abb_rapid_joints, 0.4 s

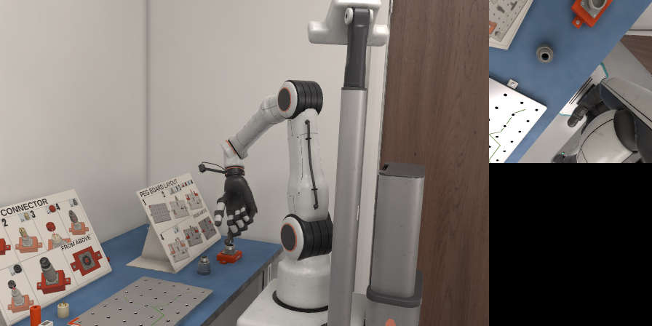R joints 40 4 117 -23 106 16, 350 -112 181, -12 90 -43, -24 -44 -86, 33, tips 21 29 177, 22 104 178, 9 62 105, -14 57 94, -30 56 85. Torso joints 505. Base. Camera -217 1196 614, 36 -92 -15, -93 -36 3
MoveAbsJ [40.4,4.1,117.2,-22.7,106.0,16.2], vmax, fine, tool0;
g_MoveTo 33.0;
Set_thumb [21.0,28.9,176.7];
Set_index [21.6,104.3,177.8];
Set_middle [9.0,62.0,105.2];
Set_ring [-14.2,56.8,94.0];
Set_little [-30.5,55.6,84.7];
Set_torso [505.0];
Set_base [0.0,0.0,0.0];

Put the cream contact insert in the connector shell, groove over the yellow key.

MoveAbsJ [17.2,11.9,107.3,-28.8,107.0,32.0], vmax, fine, tool0;
g_MoveTo 33.1;
Set_thumb [21.0,28.6,176.8];
Set_index [21.5,104.5,177.8];
Set_middle [8.7,61.7,106.0];
Set_ring [-14.3,57.0,94.4];
Set_little [-30.2,55.7,84.2];
Set_base [0.0,-0.1,0.0];
